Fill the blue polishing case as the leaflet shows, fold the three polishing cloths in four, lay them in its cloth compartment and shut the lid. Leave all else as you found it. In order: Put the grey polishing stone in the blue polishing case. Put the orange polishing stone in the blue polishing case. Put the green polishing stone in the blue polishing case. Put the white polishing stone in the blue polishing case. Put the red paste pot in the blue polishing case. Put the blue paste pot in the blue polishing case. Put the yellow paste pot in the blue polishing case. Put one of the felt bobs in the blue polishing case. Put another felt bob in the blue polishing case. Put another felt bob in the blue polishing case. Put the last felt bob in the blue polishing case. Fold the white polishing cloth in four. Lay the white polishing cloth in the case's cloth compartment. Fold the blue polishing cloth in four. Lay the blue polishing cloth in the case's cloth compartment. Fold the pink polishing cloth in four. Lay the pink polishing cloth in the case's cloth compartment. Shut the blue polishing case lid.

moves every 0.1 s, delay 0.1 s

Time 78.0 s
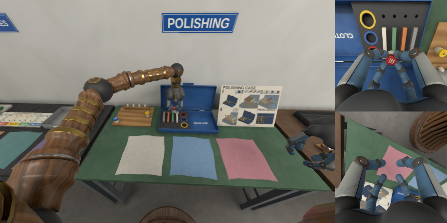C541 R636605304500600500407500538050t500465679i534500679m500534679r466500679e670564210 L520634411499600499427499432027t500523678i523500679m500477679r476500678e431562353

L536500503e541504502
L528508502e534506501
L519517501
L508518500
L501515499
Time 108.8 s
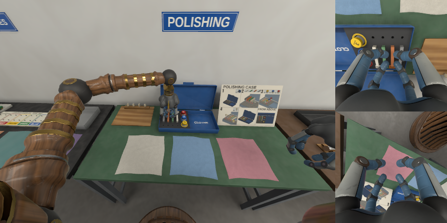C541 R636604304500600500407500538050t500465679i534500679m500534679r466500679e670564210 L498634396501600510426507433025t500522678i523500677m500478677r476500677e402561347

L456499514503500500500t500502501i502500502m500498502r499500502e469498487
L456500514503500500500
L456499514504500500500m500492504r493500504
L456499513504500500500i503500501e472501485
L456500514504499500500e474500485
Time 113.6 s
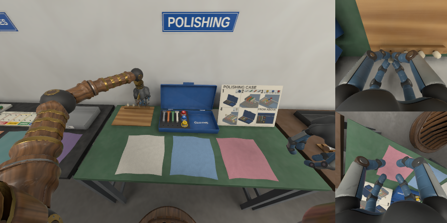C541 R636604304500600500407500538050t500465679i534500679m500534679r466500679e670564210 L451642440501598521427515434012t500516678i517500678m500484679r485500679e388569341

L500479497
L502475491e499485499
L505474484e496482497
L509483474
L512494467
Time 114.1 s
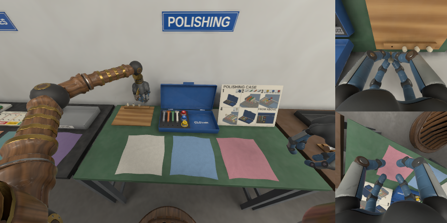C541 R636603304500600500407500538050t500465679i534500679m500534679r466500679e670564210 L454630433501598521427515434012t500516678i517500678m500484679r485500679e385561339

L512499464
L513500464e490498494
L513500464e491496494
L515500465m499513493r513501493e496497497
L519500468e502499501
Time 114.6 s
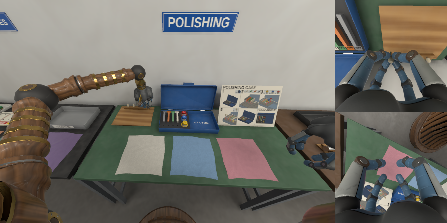C541 R636604304500600500407500538050t500465679i534500679m500534679r466500679e670564210 L462631414501598522427515434012t500516678i517500678m500484679r485500679e379559335

L525499473e508498505
L530499478
L532500481
L534500483
L534500483e523499513
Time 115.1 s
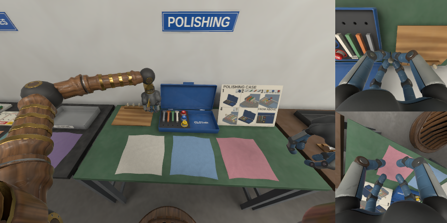C541 R636604304500600500407500538050t500465679i534500679m500534679r466500679e670564210 L479631402501598521427515434012t500516678i517500678m500484679r485501679e385559339

L533499482e523497512
L533499482e525497512
L533499482
L533499483
L533499483
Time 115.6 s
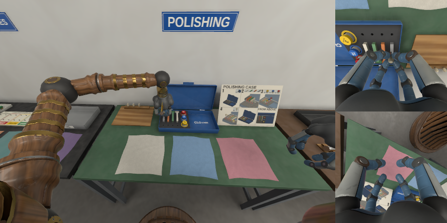C541 R636604304500600500407500538050t500465679i534500679m500534679r466500679e670564210 L498631393501598521427515434012t500516678i517500678m500484679r485501679e398558345

L533499482e530500511
L533499482e530499510
L532501483e529501509
L526508486e524504507
L518514490
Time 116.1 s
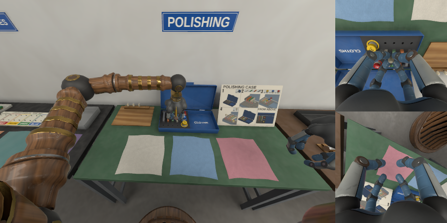C541 R636604304500600500407500538050t500465679i534500679m500534679r466500679e670564210 L516632384500598521427515434012t500516678i517500678m500484679r485501679e413558350

L508516495
L501514498m500512494r513500493
L499507499
hold
hold
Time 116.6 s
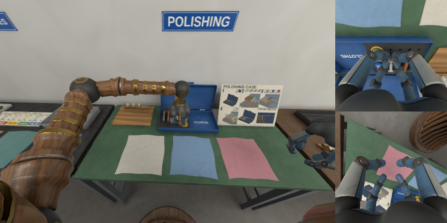C541 R636603304500600500407500538050t500465679i534500679m500534679r466500679e670563210 L518638383501598521427515434012t500516678i517500678m500484679r485501679e415561351

hold
L499500499
L499502499
L499503499
L499503499
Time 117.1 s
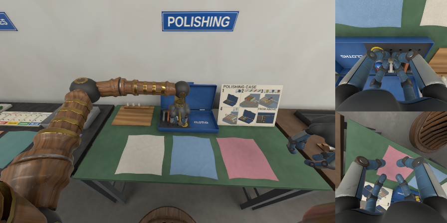C541 R636603304500600500407500538050t500465679i534500679m500534679r466500679e670563210 L518639383501598521427515434012t500516678i517500678m500484679r485501679e415562351

L499503499
L499504499
L498504499
L498503499
L499503499
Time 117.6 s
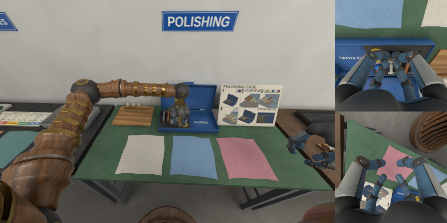C541 R636603304500600500407500538050t500465679i534500679m500534679r466500679e670563210 L518641383501598521427515434012t500516678i517500678m500484679r485501679e415563351

L499503499
L499503499
L499503499
L499503499
L499503499
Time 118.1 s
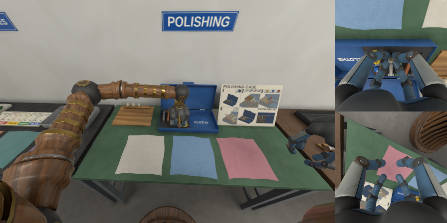C541 R636603304500600500407500538050t500465679i534500679m500534679r466500679e670563210 L518644383501598521427515434012t500516678i517500678m500484679r485501679e415565351

L499503499
L499504499
L499503499
L499502499
hold
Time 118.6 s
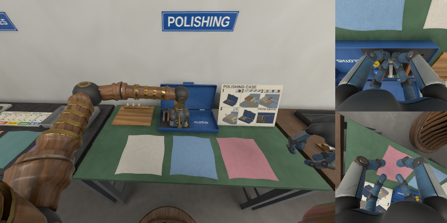C541 R636603304500600500407500538050t500465679i534500679m500534679r466500679e670563210 L518645383501598521427515434012t500516678i517500678m500484679r485501679e415566351

hold
Lt500495498i493501497m500506497r506500497
Lt500499500i499500500m500501500r501500500
Lt500501500i501500500m500499500r499500500
Lt500502500i502500500m500499500r499500500
Lt500502499i502500499m500498499r498500499
Lt500503499i503500499m500497499r497500499
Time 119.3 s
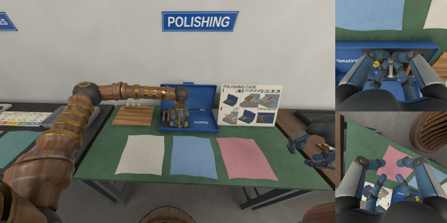C541 R636603304500600500407500538050t500465679i534500679m500534679r466500679e670563210 L518645383501598521427515434016t500518679i519500679m500482679r483500679e415566351

Lt500504500i505500500m500494500r494500500
Li503500500m500496500r495500500
Li501500501
hold
hold
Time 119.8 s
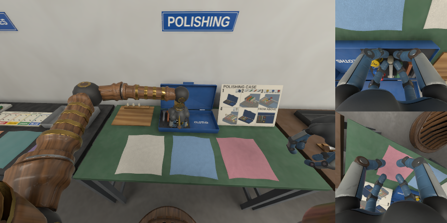C541 R636603304500600500407500538050t500465679i534500679m500534679r466500679e670563210 L518646383501598521427515434025t500522679i523500679m500477679r477500678e415566351

hold
L499488499e502490500
L498477499
L491471503
L481471507t500503500i502500500m500498500r498500500
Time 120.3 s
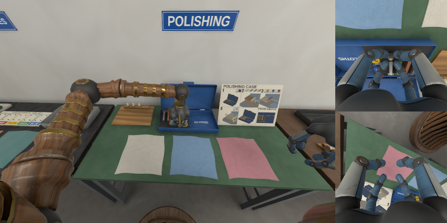C541 R636603304500600500407500538050t500465679i534500679m500534679r466500679e670563210 L517637383501598521427515434025t500522679i522500679m500477679r477500678e413560350

L469481512e477490493
L462493516t500502500i502500500e471496491
L459500517e471500490
L459501517
L459499517
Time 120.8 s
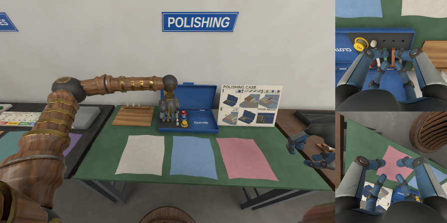C541 R636604304500600500407500538050t500465679i534500679m500534679r466500679e670564210 L497633392501598521427515434030t500525679i524500679m500476679r475500678e397559345

L458499517e474500488
L458499517
L459499517
L459499517
L459499517e479500487
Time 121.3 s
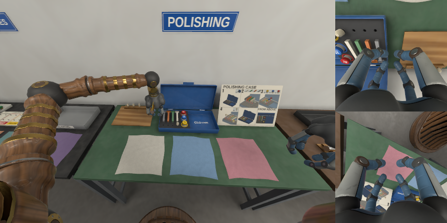C541 R636604304500600500407500538050t500465679i534500679m500534679r466500679e670564210 L477633401501598521427515434030t500525679i524500679m500476679r475500678e382560337

L459499517e482497488
L460499519
L464500525
L469501531
L474501534
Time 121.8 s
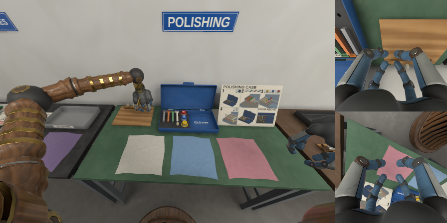C541 R636604304500600500407500538050t500465679i534500679m500534679r466500679e670564210 L456633414501598521427515434030t500525679i524500679m500476679r475500678e375561332

L476501536e509503507
L476501536e512501509
L476501535e512503508
L479504532e513508509
L482507527e512508508
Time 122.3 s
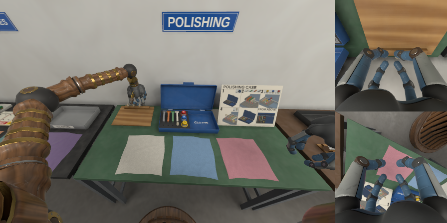C541 R636603304500600500407500538050t500465679i534500679m500534679r466500679e670563210 L443634434501598520427514434030t500525679i524500679m500476679r475500678e380563336

L489512516
L496514505
L499509499
L499503498
hold
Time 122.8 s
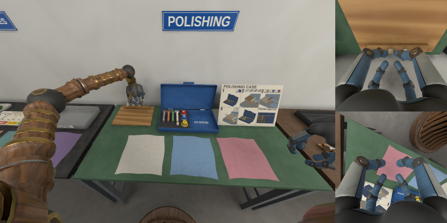C541 R636603304500600500407500538050t500465679i534500679m500534679r466500679e670563210 L439640440501598521427515434030t500525679i524500679m500476679r475500678e382566337

hold
L500502499
L500505499
L499509499
L499511499
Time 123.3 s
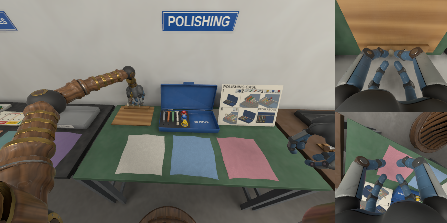C541 R636603304500600500407500538050t500465679i534500679m500534679r466500679e670563210 L439641440501598521427515434030t500525679i524500679m500476679r475500678e382568337

L499512499
L500511499
L500508499
L499505499e504500503
Le503499502
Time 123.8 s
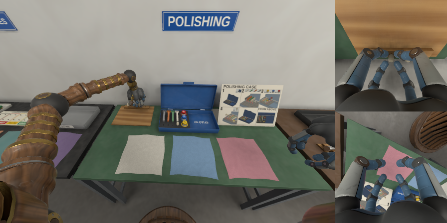C541 R636603304500600500407500538050t500465679i534500679m500534679r466500679e670564210 L439648440501598521427515434030t500525679i524500679m500476679r475500678e382571337

L499500499
L499500499
hold
Lt500498500i497500500m500502500r502500500
Lt500495500i495500500m500505500r504500500
Li495500500
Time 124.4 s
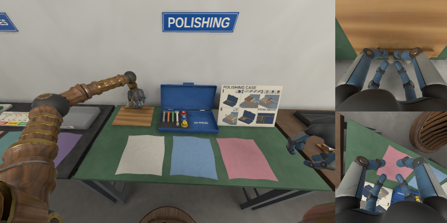C541 R636604304500600500407500538050t500465679i534500679m500534679r466500679e670564210 L439649440501598521427515434028t500524679i523500679m500476679r476500679e382572337

Lt500495500i494500500m500505500r504500500
Lt500495500i494500500m500505500r504500500
Lt500495500i494500499m500505500r504500500
Lt500495500i494500499m500505500r505500500
Lt500499499i497500498m500503498r501500499
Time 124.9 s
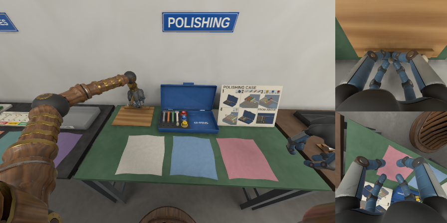C541 R636604304500600500407500538050t500465679i534500679m500534679r466500679e670564210 L439649440501598521427515434015t500517679i516500680m500482680r481500679e382572337

Lt500496497i492500496m500508495r506500496
Lt500492495i487500493m500513493r511500494
Lt500490495i485500492m500514493r513499493
Li486500492m500513493
hold
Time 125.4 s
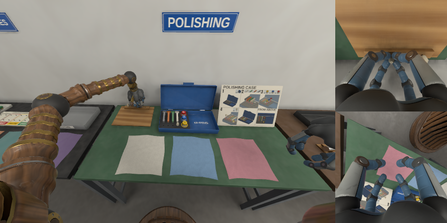C541 R636604304500600500407500538050t500465679i534500679m500534679r466500679e670564210 L439649440501598521427515434012t500516679i515500679m500484679r482501678e382572337

hold
L499497499
L499494499
L499491499
L499489499
L499487499
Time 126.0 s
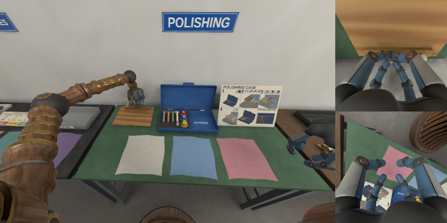C541 R636604304500600500407500538050t500465679i534500679m500534679r466500679e670564210 L439646440501598521427515434012t500516679i515500679m500484679r482501678e382570337

L499486499
L499483499
L500479498e503488502
L504475493e501485500
L509474486e500486500
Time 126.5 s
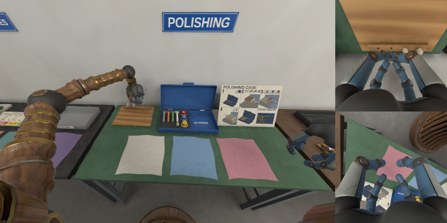C541 R636604304500600500407500538050t500465679i534500679m500534679r466500679e670564210 L440635439501598521427515434012t500516679i515500679m500484679r482501678e381564337

L516484478e498492499
L521494472e497494498
L522500469
L522499469499500500500
L523499469
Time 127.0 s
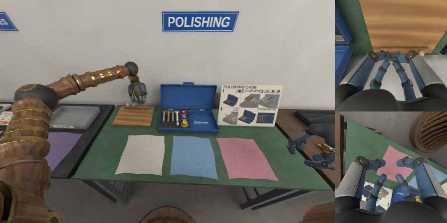C541 R636603304500600500407500538050t500465679i534500679m500534679r466500679e670564210 L450631426500598522427515434012t500516679i515500679m500484679r482501678e378560334

L524499469
L524499470e502497501
L524499471e505495503
L527499474e508497505
L530500477
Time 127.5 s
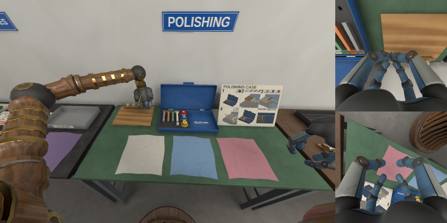C541 R636604304500600500407500538050t500465679i534500679m500534679r466500679e670564210 L464631410500598521427515434012t500516679i515500679m500484679r482501678e379558335

L531500479
L532499480
L533499481e519498511
L533500481e520497511
L532499480e521499511
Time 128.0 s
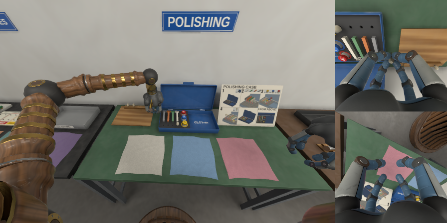C541 R636604304500600500407500538050t500465679i534500679m500534679r466500679e670564210 L482631399500598521427514433012t500516679i515500679m500484679r482501678e389557340

L532499480e522501511
L532499481e524500511
L532500481e526499511
L532500480
L531501481
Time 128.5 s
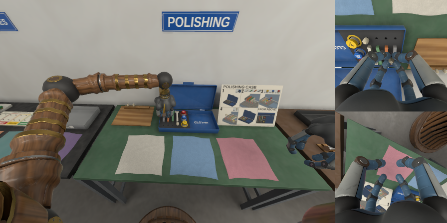C541 R636604304500600500407500538050t500465679i534500679m500534679r466500679e670564210 L503631387500598521427514433012t500516679i515500679m500484679r482501678e402557346

L523510486
L514519491
L505520495e507510503
L500515498
L499507499t500491495i487501492m501513493r511500494
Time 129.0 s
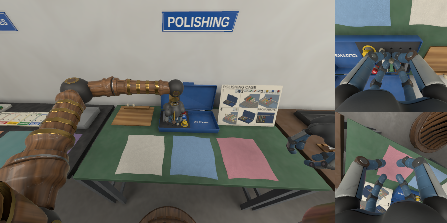C541 R636603304500600500407500538050t500465679i534500679m500534679r466500679e670563210 L510639383500598521427514434012t500516679i515500679m500484679r482501678e408561349

hold
hold
hold
L498501499
L498503498
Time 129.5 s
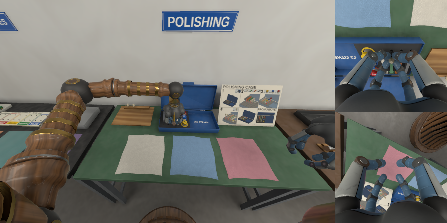C541 R636604304500600500407500538050t500465679i534500679m500534679r466500679e670564210 L510640383501598520427514434012t500516679i515500679m500484679r482501678e408561349

L499504498
L499504499
L499504499
L499503499
L499499499
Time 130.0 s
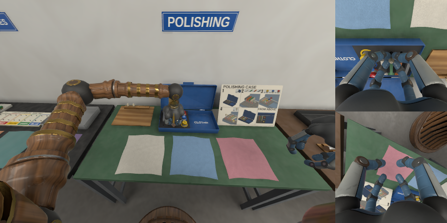C541 R636604304500600500407500538050t500465679i534500679m500534679r466500679e670564210 L510642383500598520427514434012t500516679i515500679m500484679r482501678e408563349

hold
hold
hold
hold
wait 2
L499500500
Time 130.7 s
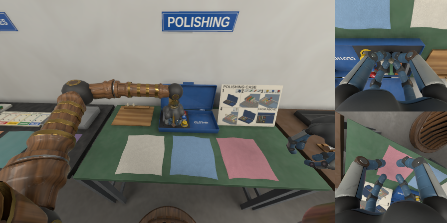C541 R636604304500600500407500538050t500465679i534500679m500534679r466500679e670564210 L510642383501598520427514434012t500516679i515500679m500484679r482501678e408563349

L499501500
L499502499
L499503499
L499503499
L499503499
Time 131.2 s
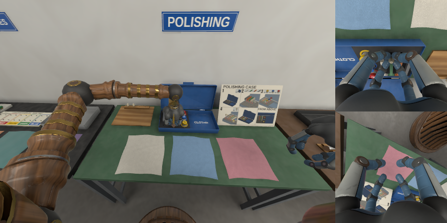C541 R636604304500600500407500538050t500465679i534500679m500534679r466500679e670564210 L510643383500598520427514434012t500516679i515500679m500484679r482501678e408564349

L499504499
L499504499
L499503500
L499503500
L499502499
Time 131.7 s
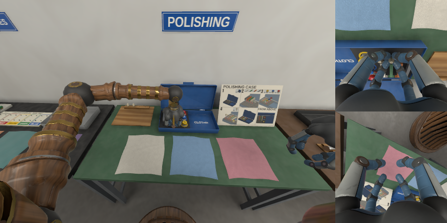C541 R636604304500600500407500538050t500465679i534500679m500534679r466500679e670564210 L510645383501598520427514434012t500516679i515500679m500484679r482501678e408565349

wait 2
Lt500493496i491501495m500509495r508500496
Lt500498499i497500499m500503499r502500499
Lt500501500i501500500m500499500r499500500
Lt500501500i501500500m500499500r499500500
Lt500502500i502500500m500498500r498500500
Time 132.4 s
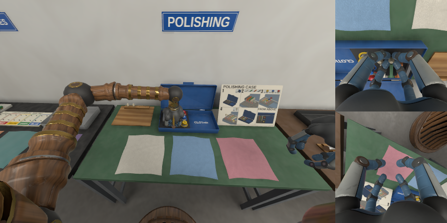C541 R636604304500600500407500538050t500465679i534500679m500534679r466500679e670564210 L510645383501598520427514434016t500517679i517500679m500482679r481501678e408565349

Lt500502500i502500500m500498500r498500500
Lt500505500i506500500m500495500r495500500
Lr496500500
Lr498500501
Lm500499500r501500501
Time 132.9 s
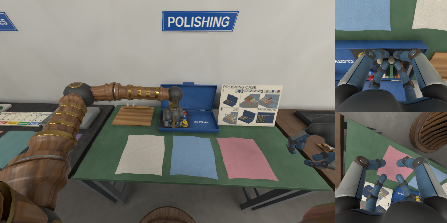C541 R636603304500600500407500538050t500465679i534500679m500534679r466500679e670564210 L510646383501598520427514434025t500522679i522500679m500477679r476501679e408565349

hold
hold
L499488499
L497477500
L489471503e494483497
L479472507t500502500i502500500m500498500r498499500e486483494
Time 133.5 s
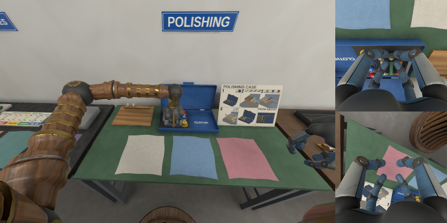C541 R636604304500600500407500538050t500465679i534500679m500534679r466500679e670564210 L508638384500598521427514434026t500523679i523500679m500477679r478501679e405561348

L468482511e477492491
L460494515e470498488
L456499517e470501487
L456500517e470502486
L457500516e473501486
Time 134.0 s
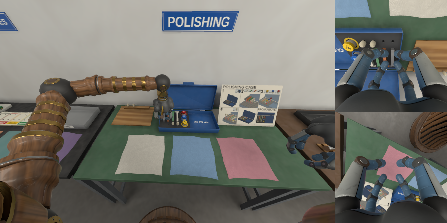C541 R636604304500600500407500538050t500465679i534500679m500534679r466500679e670564210 L490633391501598521427515434030t500525679i525500679m500475679r476500679e389559341

L457499516
L457499517
L457499517e478502486
L457499517501499500500e478500485
L457499516e479502485
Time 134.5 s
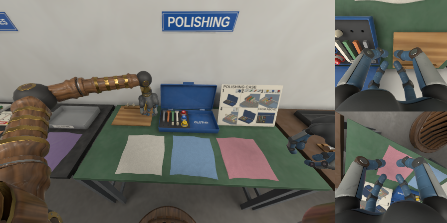C541 R636603304500600500407500538050t500465679i534500679m500534679r466500679e670564210 L467633401501598520427515434030t500525679i525500679m500475679r476500679e375559332

L457500516e483503487
L458500518e485503488
L461499524e491504493
L466500530e498505499
L471502534e505505505
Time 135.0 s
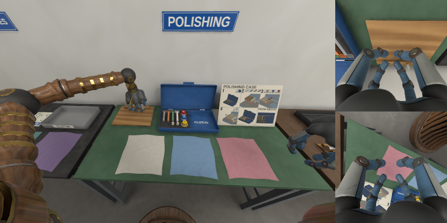C541 R636604304500600500407500538050t500465679i534500679m500534679r466500679e670564210 L444633413501598521427515433030t500525679i525500679m500475679r476500679e368561327

L474502537e510505509
L475501538e513506511
L477502537e515506512
L479504533e516505513
L482506528e515506512
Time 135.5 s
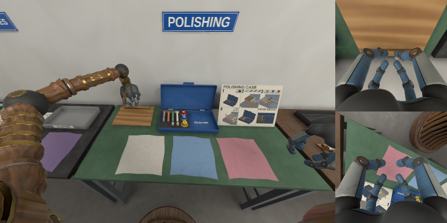C541 R636604304500600500407500538050t500465679i534500679m500534679r466500679e670564210 L430635434501598520427514433030t500525679i525500679m500475679r476500679e374564332

L488511517e510509508
L496515505e504511503
L499510500e501507500
L500502499
hold
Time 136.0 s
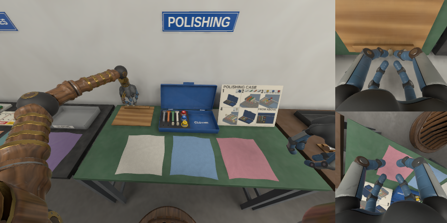C541 R636603304500600500407500538050t500465679i534500679m500534679r466500679e670564210 L426640440501598521427515433030t500525679i525500679m500475679r476500679e376567333

hold
L499502499
L500506499
L500509499
L500510500
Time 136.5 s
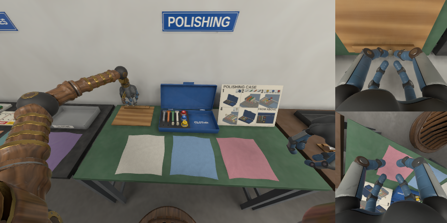C541 R636603304500600500407500538050t500465679i534500679m500534679r466500679e670564210 L427643440501598521427515433030t500525679i525500679m500475679r476500679e376568333

L500511500500501500500
L500512499
L499509499
L499505499
hold
